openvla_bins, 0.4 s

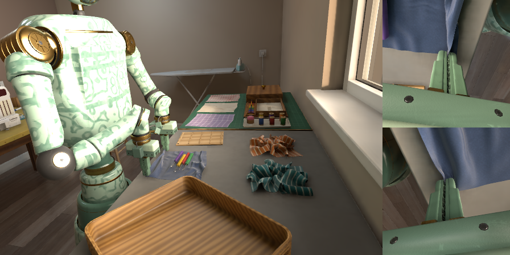R -165 163 911, 8 94 32, 95 3 -31, 2. L -114 90 1106, 8 94 32, -95 -3 31, 2. Base. Camera 454, -8 -94 -33

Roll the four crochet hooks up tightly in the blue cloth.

128 126 127 128 128 128 43 128 127 127 129 128 127 43 128 128 128
